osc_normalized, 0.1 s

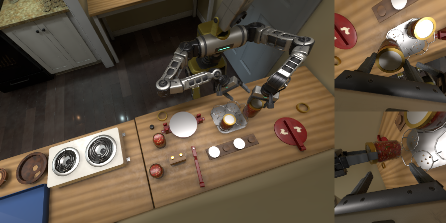R 388 -6 205, 53 63 -57, -23 -55 -81, 102. L 477 45 221, -1 0 -100, -62 -78 1, 73. Base. Camera 767 -485 1030, -44 5 -89, 28 96 -9

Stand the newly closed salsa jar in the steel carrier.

[0.026, -0.159, 0.007, 0.083, 0.201, -0.182, -0.85, 0.014, -0.054, -0.054, 0.000, 0.000, 0.000, -0.09, 0.000, 0.000, 0.000]
